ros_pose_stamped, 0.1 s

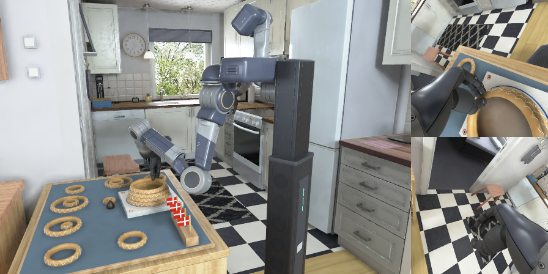R 458 -386 290, 1 0 -100, 98 20 1, 23, tips 15 28 124, 24 66 125, 6 65 125, -10 40 66, -22 39 60. L 363 286 95, -6 12 -99, -50 86 13, 5, tips 15 -36 124, 24 -56 125, 6 -57 125, -10 -43 56, -22 -42 51. Base. Camera -603 1059 547, 64 -73 -22, -75 -66 -1
right_pose: {position: {x: 0.4581, y: -0.3857, z: 0.2901}, orientation: {x: 0.631, y: 0.776, z: 0.002, w: 0.002}}
right_gripper: {position: 0.0229}
right_thumb: {thumb_x: 0.0148, thumb_y: 0.0277, thumb_z: 0.1244}
right_index: {index_x: 0.0237, index_y: 0.0659, index_z: 0.1249}
right_middle: {middle_x: 0.0064, middle_y: 0.0655, middle_z: 0.1250}
right_ring: {ring_x: -0.0097, ring_y: 0.0399, ring_z: 0.0657}
right_little: {little_x: -0.0216, little_y: 0.0387, little_z: 0.0595}
left_pose: {position: {x: 0.3629, y: 0.2859, z: 0.0953}, orientation: {x: 0.260, y: -0.963, z: -0.065, w: 0.016}}
left_gripper: {position: 0.0052}
left_thumb: {thumb_x: 0.0150, thumb_y: -0.0364, thumb_z: 0.1244}
left_index: {index_x: 0.0236, index_y: -0.0564, index_z: 0.1247}
left_middle: {middle_x: 0.0062, middle_y: -0.0568, middle_z: 0.1249}
left_ring: {ring_x: -0.0103, ring_y: -0.0427, ring_z: 0.0555}
left_little: {little_x: -0.0221, little_y: -0.0422, little_z: 0.0508}
base: {forward: 0.0000, left: 0.0000, turn_left: 0.000}

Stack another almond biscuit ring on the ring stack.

right_pose: {position: {x: 0.4580, y: -0.3858, z: 0.2902}, orientation: {x: 0.631, y: 0.776, z: 0.002, w: 0.002}}
right_gripper: {position: 0.0228}
right_thumb: {thumb_x: 0.0147, thumb_y: 0.0278, thumb_z: 0.1244}
right_index: {index_x: 0.0236, index_y: 0.0660, index_z: 0.1249}
right_middle: {middle_x: 0.0063, middle_y: 0.0655, middle_z: 0.1250}
right_ring: {ring_x: -0.0098, ring_y: 0.0401, ring_z: 0.0651}
right_little: {little_x: -0.0214, little_y: 0.0386, little_z: 0.0595}
left_pose: {position: {x: 0.3624, y: 0.2854, z: 0.0941}, orientation: {x: 0.260, y: -0.963, z: -0.066, w: 0.017}}
left_gripper: {position: 0.0034}
left_thumb: {thumb_x: 0.0150, thumb_y: -0.0354, thumb_z: 0.1244}
left_index: {index_x: 0.0236, index_y: -0.0574, index_z: 0.1247}
left_middle: {middle_x: 0.0062, middle_y: -0.0578, middle_z: 0.1249}
left_ring: {ring_x: -0.0104, ring_y: -0.0429, ring_z: 0.0552}
left_little: {little_x: -0.0217, little_y: -0.0422, little_z: 0.0508}
